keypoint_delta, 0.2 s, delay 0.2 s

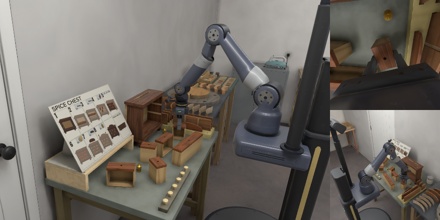R 115 602 1379, 0 100 0, 18 0 98, 48. Base. Camera 685, 2 35 94, 100 -5 0

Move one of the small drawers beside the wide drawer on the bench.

R500495499503499512498499486 B500500500
